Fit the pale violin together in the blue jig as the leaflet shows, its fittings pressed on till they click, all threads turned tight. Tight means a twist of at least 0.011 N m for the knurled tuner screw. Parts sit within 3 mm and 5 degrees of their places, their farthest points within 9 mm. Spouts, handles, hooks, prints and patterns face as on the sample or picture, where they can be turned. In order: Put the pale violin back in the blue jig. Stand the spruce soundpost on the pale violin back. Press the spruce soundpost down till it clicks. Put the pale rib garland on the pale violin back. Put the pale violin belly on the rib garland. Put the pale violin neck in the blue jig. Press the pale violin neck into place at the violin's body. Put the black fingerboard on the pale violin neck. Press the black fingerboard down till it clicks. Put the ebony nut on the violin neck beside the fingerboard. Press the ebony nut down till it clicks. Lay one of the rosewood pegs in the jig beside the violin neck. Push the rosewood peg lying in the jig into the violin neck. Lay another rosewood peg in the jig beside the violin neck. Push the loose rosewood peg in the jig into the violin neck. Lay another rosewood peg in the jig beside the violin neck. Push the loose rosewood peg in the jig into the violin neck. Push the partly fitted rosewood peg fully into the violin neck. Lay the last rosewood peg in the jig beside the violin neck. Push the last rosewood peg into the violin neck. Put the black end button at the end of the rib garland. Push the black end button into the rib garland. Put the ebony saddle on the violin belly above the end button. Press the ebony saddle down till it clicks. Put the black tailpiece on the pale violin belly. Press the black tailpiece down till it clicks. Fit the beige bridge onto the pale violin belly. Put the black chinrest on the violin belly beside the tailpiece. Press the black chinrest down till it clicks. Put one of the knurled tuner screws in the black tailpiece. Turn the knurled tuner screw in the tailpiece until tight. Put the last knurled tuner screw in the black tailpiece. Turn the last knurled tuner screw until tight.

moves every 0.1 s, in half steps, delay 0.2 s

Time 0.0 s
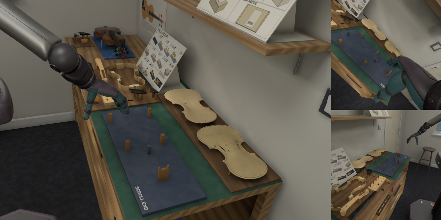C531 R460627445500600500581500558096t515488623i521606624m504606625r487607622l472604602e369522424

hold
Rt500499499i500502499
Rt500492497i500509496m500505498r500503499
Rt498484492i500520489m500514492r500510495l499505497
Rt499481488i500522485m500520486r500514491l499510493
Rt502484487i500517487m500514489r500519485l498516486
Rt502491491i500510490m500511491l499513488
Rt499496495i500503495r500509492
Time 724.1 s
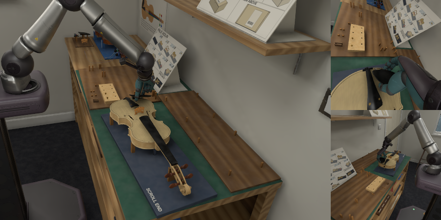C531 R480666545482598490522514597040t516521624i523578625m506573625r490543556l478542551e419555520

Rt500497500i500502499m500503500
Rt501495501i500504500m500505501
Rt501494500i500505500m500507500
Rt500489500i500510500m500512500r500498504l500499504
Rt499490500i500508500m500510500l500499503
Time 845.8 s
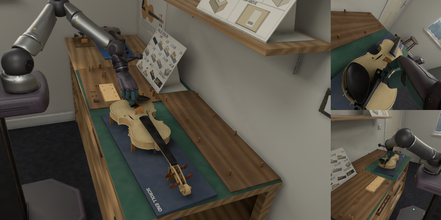C531 R473663528501600502541501409000t516539625i523550624m506554625r490542558l478541553e385589592

R498500496497640503500
R497500495497618503500t501504499i500501500m500499499
R497500495497576503500t502500500i500499500m500499500
Rt503497501i500502500m500501500
Rt504496500i500504500m500504500
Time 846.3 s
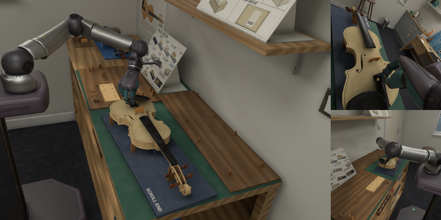C531 R473663527501600500455501411000t511539624i523550624m507556625r490542558l478541553e403602588

Rt505494500i501509500m500507500r500500502l500500502
Ri501510500m500504500r500498503
Rt503496500i500507501r500497504
Ri500503501r500498503l500500502
Rr500500502
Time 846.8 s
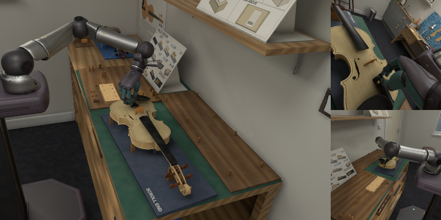C531 R473663527500600499446500416012t515533624i524559624m507561625r490540561l478540555e405602587

Rr500500502l500500502
Rr500500502
Rt499500500l500500502
Rr500501501
Rt499501500r500501501l501499502
Rr500501501
R500494497
R500486497t499501500e503504500
R500482497500478500500
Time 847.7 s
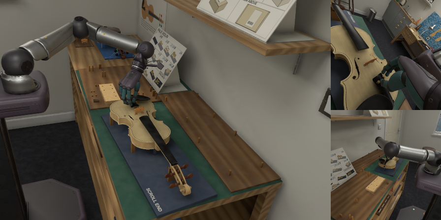C531 R473663527500600499446500416014t516532624i524561625m507561625r490540566l479540560e405602588

R497486497501438498500
R496490499501400498500
R496492499500378500500e394446530
R497494497500368500500e399426514
R497496497497364500500
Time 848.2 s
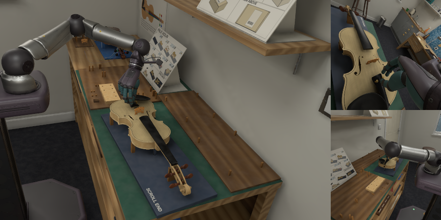C531 R473660527501600501477501403013t515533624i524561625m507561625r490540566l479539560e394597592

R495498496498366499500
R495500496497374497500
R495500496497384497500
R497500495497398497500
R497498497500412497500
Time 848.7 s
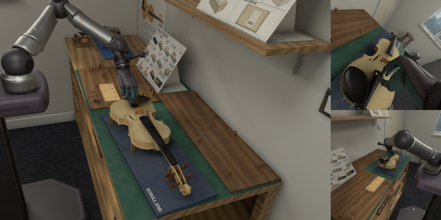C531 R473660527499600501562501422013t515533624i524561625m507561625r490540566l479539560e382571583

R497498497500422497500
R498496499500430497500
R500494500500440497500
R500492500501450496500
R500492500501458498500
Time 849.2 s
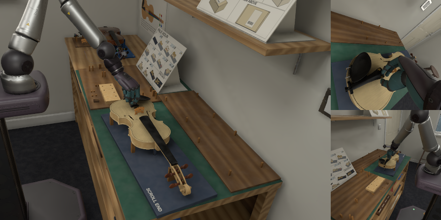C531 R472661527499600500595501469013t515533624i524561625m507561625r490540566l479539560e388545548

R498494499501462498500
R498494499501462498500
R498494499501462498500
R501494498501462498500
R501496498501462498500
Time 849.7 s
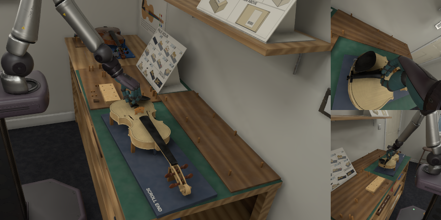C531 R472661527500600500600500497013t515533624i524561625m507561625r490540566l479539560e391539523

R500496500501460498500
R498496499501456498500
R498496499503456500500e507516398
R500496497503454500500
R500496500503454500500
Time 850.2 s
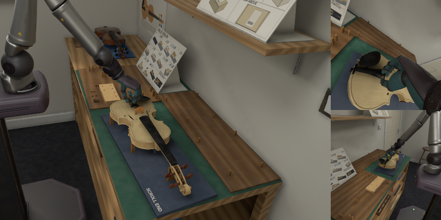C531 R472661526500600500597500525013t515533624i524561625m507561625r490540566l479539560e393540502

R500496500501434498500
R500496500501406498500e526546395
R501496498501384498500
R503496497501370498500
R501498496501364498500
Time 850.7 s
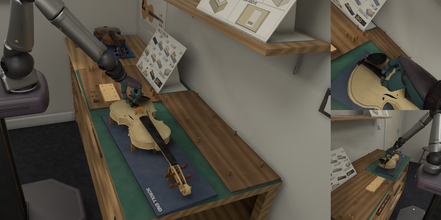C531 R472660527500600500576500565013t515533624i524561625m507561625r490540566l479539560e397547483

R499500494500364500500
R498500496500364500500
R498502496499364502500
R498500499499362502500
R498500499499362502500
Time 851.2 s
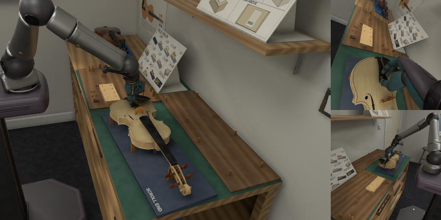C531 R473660526501600500493500600013t515533624i524561625m507561625r490540566l479539560e411562472

R498502499499362502500
R499502502499364502500
R497502503499364502500
R497502503497364500500
R497508503497392500500
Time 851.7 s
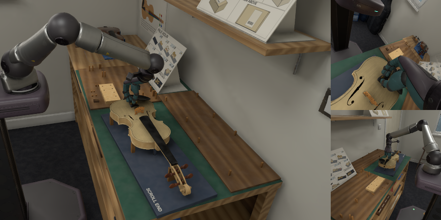C531 R473660526501600501415500553013t515533624i524561625m507561625r490540566l479539560e428574480

R497514503497432500500
R497514503
hold
hold
hold
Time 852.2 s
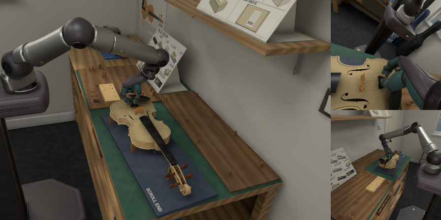C531 R473662526500600500400500499013t515533624i524561625m507561625r490540566l479539560e433577487

hold
Rt500505500i500495500m500495500
hold
Rt500505500i500495500m500495500
R497504500t500507500i500495500m499500500
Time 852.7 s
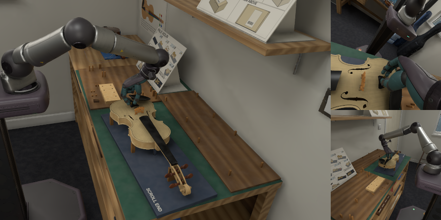C531 R473662526501600500400501498009t515534625i524557626m507558626r490540566l479539560e433577487

Rt500508499i500495500m500500499
Rt500509499i500495500m500500499
R496506502500514503500t500508497i499499499m500496499r500500499l500500499
R494506501500552503500t501510496i499499498m499494498r500500497l500500497
R496506499502590501500i499499498
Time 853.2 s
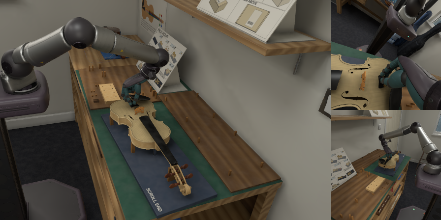C531 R474662526501600500400501499004t515536626i524551626m507559626r490540566l479539559e433577487

R494504498502620501500t501512497i500498499m500493498r500500497l501500497
R494504498502632501500r500500497
R494502498500638503500r500500497l500500498
R494502498500640503500t501507498i499498499l500500498
R496502499502642501500t501507498r500501498l500501498
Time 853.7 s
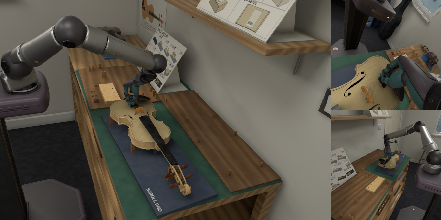C531 R473663526501600500425501566000t514541624i524550625m506555625r490540561l479540555e425573477

R496500499502642501500
R496502499502642501500
R497502497502640501500r499501499
R497502497500640500500
R497502497500642500500
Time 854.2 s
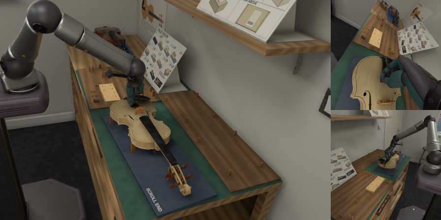C531 R473663527500600500509500600000t514540625i523549625m507554625r490541559l479541553e408559473

R497502497500642500500
R497502497501634498500
R498502496501610498500
R498502496500586497500
R500502497498568499500
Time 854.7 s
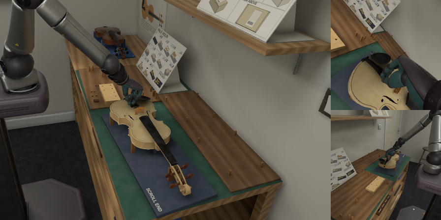C531 R472663527499600501584500554000t515540625i523549625m506554625r490541558l479541553e397545487

R500502497498560499500
R500500497500556500500
R501500496500552500500
R501500496500546500500
R501500496498542499500
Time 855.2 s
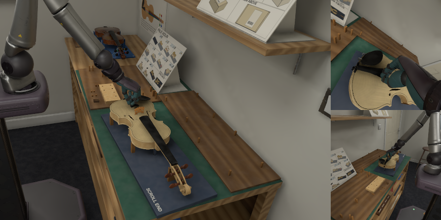C531 R472663527499600501599501516000t515541625i523548624m506554625r490541558l479541553e395540508

R501500496498540499500
R501500496498538499500
R501500496498538499500
R501500496501538498500
R501498496500542497500e471544657
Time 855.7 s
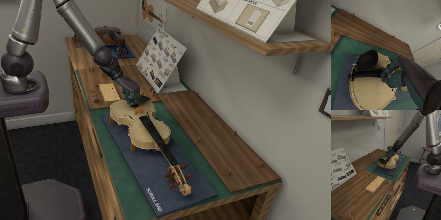C531 R472663527499600500599501489000t515541624i523548624m506554625r490541558l479541553e392541531

R502498494500546497500
R502496494498552499500e461590689
R504494495498554499500
R504494495500556497500e461614656
R504494495500566497500e467626640
